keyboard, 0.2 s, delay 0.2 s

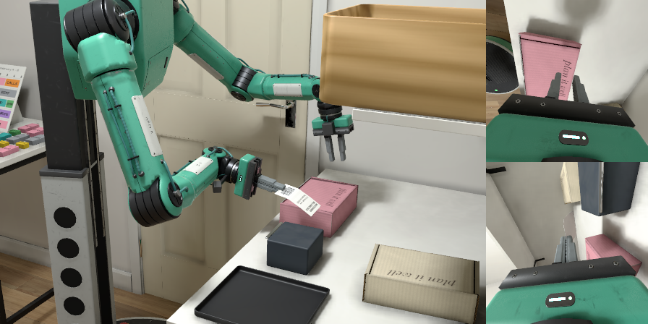R 102 597 1442, 88 18 -43, -16 98 8, 0. L 284 575 1638, 19 98 -10, 87 -21 -45, 24. Base. Camera 749, 0 34 94, 100 -1 0

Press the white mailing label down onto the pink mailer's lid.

R> d21 w38 z2
